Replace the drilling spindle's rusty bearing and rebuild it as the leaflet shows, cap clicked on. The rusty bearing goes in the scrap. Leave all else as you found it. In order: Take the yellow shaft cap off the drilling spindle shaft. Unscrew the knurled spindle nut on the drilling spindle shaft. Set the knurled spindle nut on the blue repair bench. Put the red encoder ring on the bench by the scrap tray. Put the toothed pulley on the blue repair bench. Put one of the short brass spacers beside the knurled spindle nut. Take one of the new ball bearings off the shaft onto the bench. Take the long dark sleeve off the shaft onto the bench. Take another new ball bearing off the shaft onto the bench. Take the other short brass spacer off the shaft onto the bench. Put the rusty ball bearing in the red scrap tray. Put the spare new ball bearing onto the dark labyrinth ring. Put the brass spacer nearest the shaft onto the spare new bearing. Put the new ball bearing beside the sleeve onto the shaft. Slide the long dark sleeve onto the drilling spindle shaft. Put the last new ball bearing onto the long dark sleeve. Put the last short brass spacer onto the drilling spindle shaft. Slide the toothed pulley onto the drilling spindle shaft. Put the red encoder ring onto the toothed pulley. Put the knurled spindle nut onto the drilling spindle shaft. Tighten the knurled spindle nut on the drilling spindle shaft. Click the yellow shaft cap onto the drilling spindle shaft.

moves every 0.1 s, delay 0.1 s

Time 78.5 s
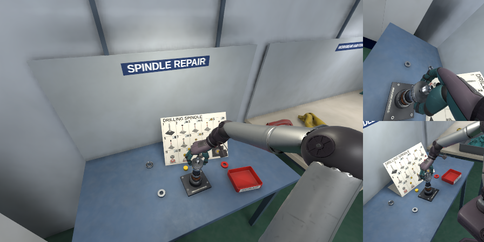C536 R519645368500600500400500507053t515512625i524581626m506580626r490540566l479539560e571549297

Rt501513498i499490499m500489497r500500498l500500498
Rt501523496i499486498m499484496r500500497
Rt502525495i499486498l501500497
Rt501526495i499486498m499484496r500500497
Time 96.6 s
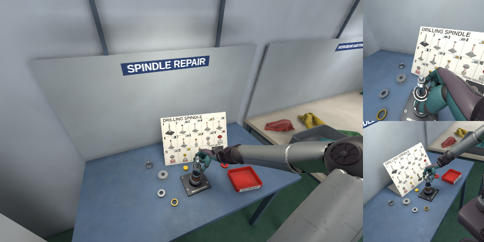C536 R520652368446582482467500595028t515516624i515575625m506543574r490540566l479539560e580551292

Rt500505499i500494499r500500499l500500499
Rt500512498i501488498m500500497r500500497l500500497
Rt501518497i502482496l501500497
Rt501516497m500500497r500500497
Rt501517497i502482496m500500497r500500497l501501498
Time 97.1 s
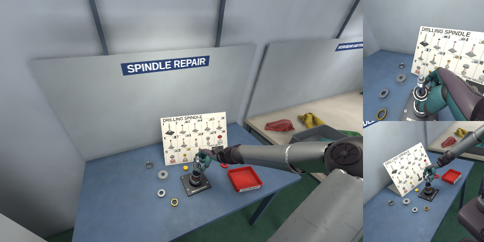C536 R520652368446582482468500595026t515518624i515574625m507543572r490540564l478539557e580551292

R500499499m500500497l501500498
R500497499m500500497r500500497l500500498
R500489499m500500497r500500497l500500498
R500479499
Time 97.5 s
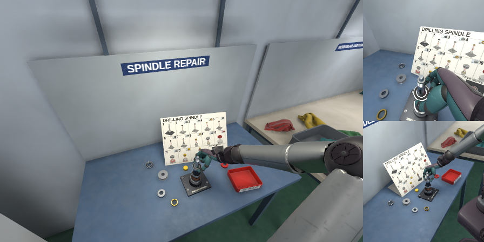C536 R520652368446582482468500595025t515518624i515574625m507544568r490540561l479540555e580551291

R500466499m500500497r500501497l500501498
R500457499
R500452499
R499453497m500501498r500501499l500501498
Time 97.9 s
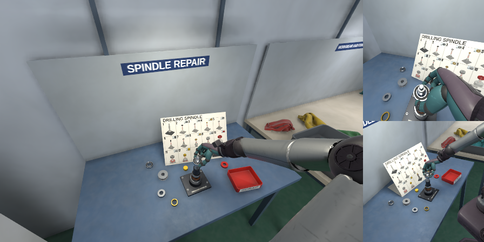C536 R520639368446582482468500595026t515518624i515574625m507544565r490540557l478541553e573545286

R497461489500498500500
R494473479500496501500
R489493466500494501500r499501499
R486513458499493500500
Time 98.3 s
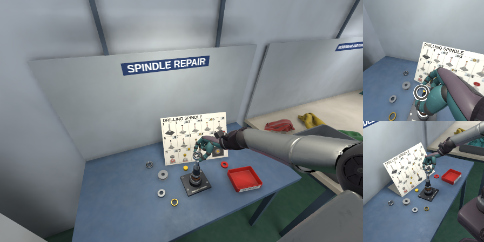C536 R519627365447582481466500594026t515518624i515574625m507545563r490541557l478541551e565538276

R486532457499493500500
R488545461500493500500
R490553467500494501500
R492557472500495500500
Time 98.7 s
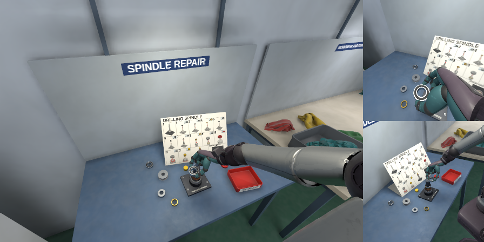C535 R514636351448582476458500591026t515518624i515574625m507545563r490542556l478542551e565538274

R493559475500496500500
R493560476500496500500
R493561476500496500500
R493560477500496499500
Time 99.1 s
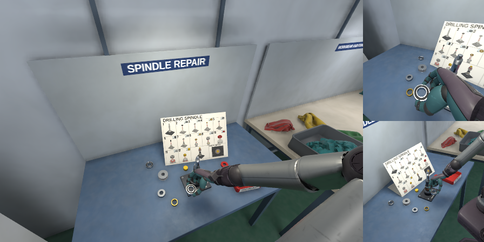C536 R510660340449582473452500588026t515518624i515574625m507545563r490542556l478542551e581549285

R494556481
R495550485501498499500
R497539490
R499528494
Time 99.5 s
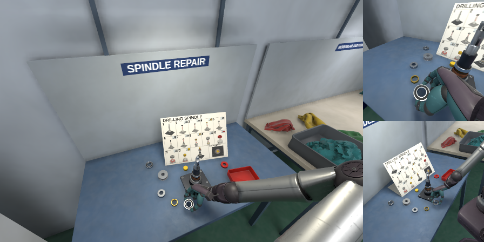C536 R508681334450582471449500586026t515518624i515574625m507545563r490542556l478542551e602573297

R499515498
R500507499500500500500
hold
hold
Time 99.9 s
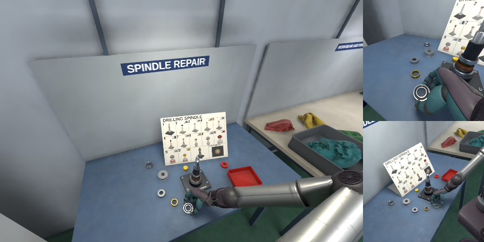C536 R508686333451582471449500586026t515518624i515574625m507545563r490542556l478542551e608586298

hold
Rt500509499i501491499
R500500499500501500500t499500500i500500501
Rt500498500i500502500
R500499499t500496500i500504500
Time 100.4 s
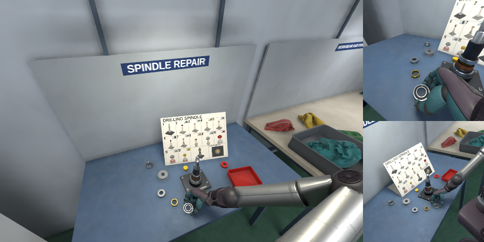C536 R508686333451582471449500586027t516518624i515574625m507545563r490542556l478542551e608585299

R501491500t500493500i500509499m500499503r500499502l500499501
R504481501500501500500t500492500i500509500m500500506r500499506l501497503e484467494
R516473505500502500500t500496500i500506500m500500507r500500505l501498505e473446487
R529470510500503500500i500501500m500500506r500499503
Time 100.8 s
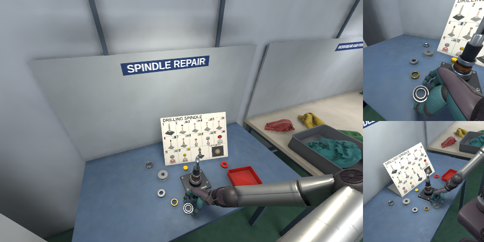C536 R509683333450582471450500587037t516511624i515582625m507544566r490541558l478540552e606581297

R540470518500504500500m500499505r500500502l500500502
R544470524500505500500t499501500m500499504r500500502l500501503
R542470531500506500500r500500502
R537470537500506500500r500500502l500500503
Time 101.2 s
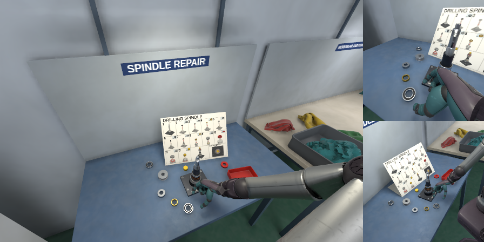C536 R521673339449582474454500589038t516510624i515583625m507543573r490541562l478539556e594560290

R527470543500506500500r500500502
R518470548500507500500r500500502
R508472550500507500500l501500501
R499474548500506500500
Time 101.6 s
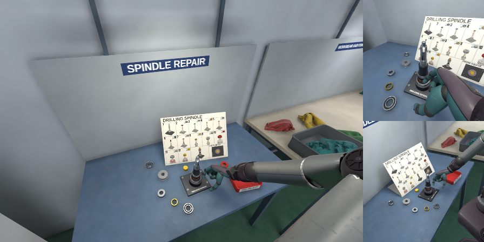C536 R532662355447582478461500592038t515510624i515583625m507543574r490541565l478539559e585552288

R489480538500504500500
R482486525500503500500
R474494509
R470499498501502500500
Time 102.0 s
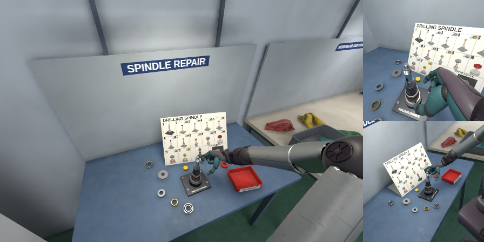C536 R529655369446582481467501594038t515510624i515583625m507543574r490541566l479539560e579551293

R474505492
R482508493
R492507496
R497504498
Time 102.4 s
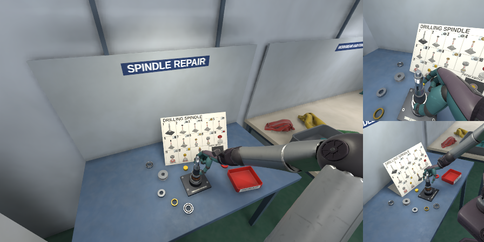C536 R521656368446582482468500595038t515510624i515583625m507543574r490541566l479539560e578551294

hold
hold
hold
Rt500505500i500494500
R500499499499501501500
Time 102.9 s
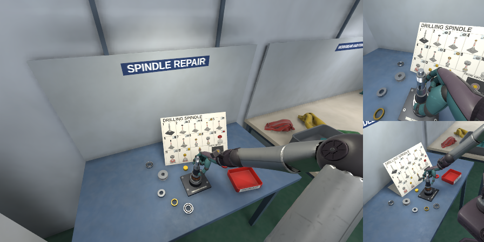C536 R520657368446582482468500595038t515510624i515583625m507543574r490541566l479539560e579552295

hold
Rt500504500i500495500
Ri500496500
Rt500503500i500496500
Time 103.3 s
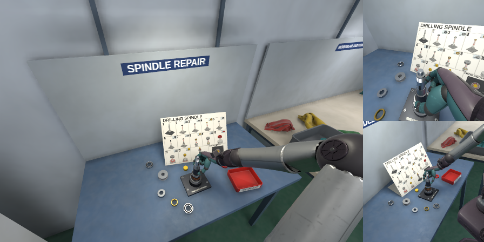C536 R520657368445582482469500595028t515516624i515576625m507543574r490541566l479539560e579552295

Rt501504500i500496500
Ri500496500
Rt500504500i500496500
Rt500504500i500496500
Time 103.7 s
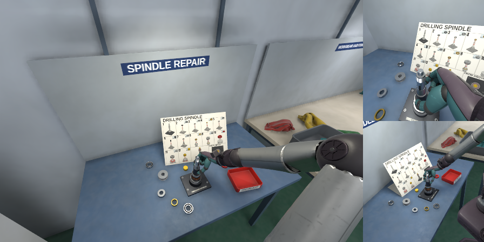C536 R520657368445582482469500595022t515520624i515571625m507543574r490541566l479539560e579552295

Rt500504500i500496500
Rt500504500i500496500
Rt500502500i500498500
Rt500508498i501492498m500500499r500500499l500500499
Rt501515497i502486496m500500497r500500497l500500497
Rt501517496i502484495l501500497
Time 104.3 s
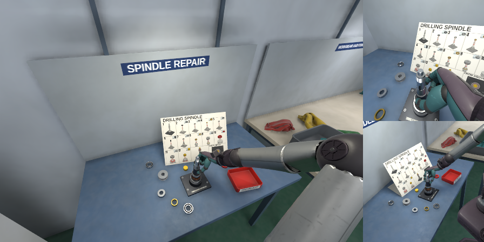C536 R520657368445582482469500595018t515523624i515568625m507543574r490541565l479539560e579552295

Rt501517496i502483495m500500497r500500497
R500498499m500500497r500500497l501501498
R500489499m500500497l500500498
R500479499t502517496m500500497r500500497l500500498
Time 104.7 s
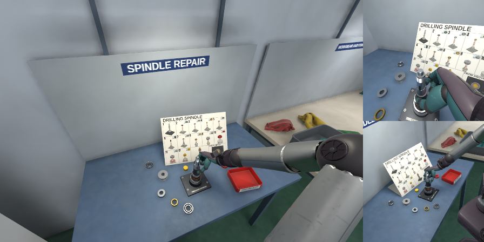C536 R520657368445582482469500595016t515524624i515567625m507543570r490541562l479540556e579552295

R500466499m500500497r500501497l500500498
R500457499
R500451499m500500497r500501497l500501498
R500450499
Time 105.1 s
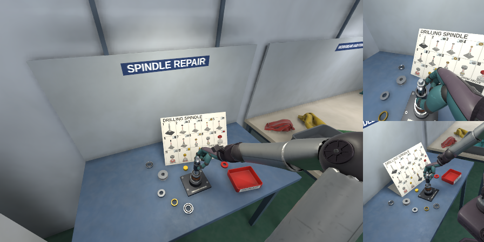C536 R520646368445582482469500595016t514524624i515567625m507543566r490541559l479540554e573546289

R500450499
R500453498m500501498r500501499l500501499
R499461494
R497472489500500500500
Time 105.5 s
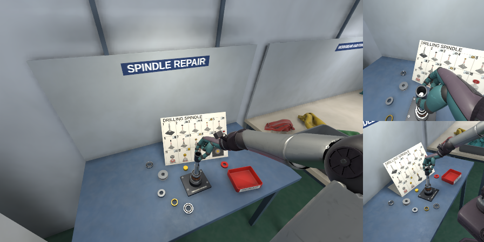C536 R520629368445582482469500595016t514524624i515567625m507543564r490542557l478541552e563539279

R495490478
R494509468
R496528462
R500543462
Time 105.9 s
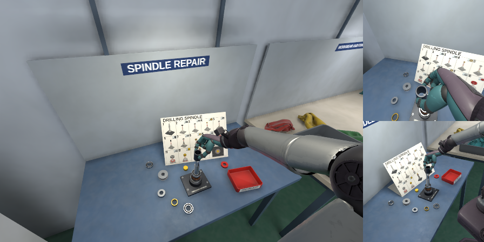C536 R518624362445582482469500595016t514524624i515567625m507544563r490542556l478542552e557535271

R506552466
R510557471
R513559476
R514560480500501500500e547524530
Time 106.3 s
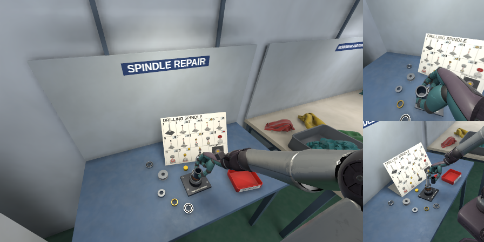C536 R519641350445582482469500595016t514524624i515567625m507544563r490542556l478542552e562537273

R515560482
R515559483
R513556486
R510550489
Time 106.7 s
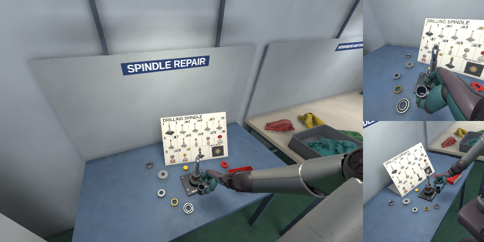C536 R523660344445581483470500595016t514524624i515567625m507544563r490542556l478542552e581548284

R506539493
R503528496
R501515498
R500506499
